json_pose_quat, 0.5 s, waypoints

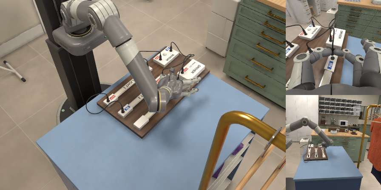R 617 145 958, -28 86 -42, 95 30 -1, 4, tips 0 -17 158, 30 93 177, 0 11 161, -30 93 177. Base. Camera 1172 -621 1988, -46 43 -77, 72 70 -3
{"arm": {"position": [0.617, 0.145, 0.958], "rotation": [0.437, -0.500, -0.678, -0.315], "gripper": 0.004, "thumb": [0.000, -0.017, 0.158], "index": [0.030, 0.093, 0.177], "middle": [0.000, 0.011, 0.161], "ring": [-0.030, 0.093, 0.177]}, "base": [0.000, 0.000, 0.000]}

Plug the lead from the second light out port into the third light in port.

{"arm": {"position": [0.619, 0.144, 0.937], "rotation": [0.450, -0.493, -0.670, -0.325], "gripper": 0.000, "thumb": [0.000, -0.006, 0.151], "index": [0.030, 0.093, 0.176], "middle": [0.000, -0.006, 0.150], "ring": [-0.030, 0.094, 0.176]}}
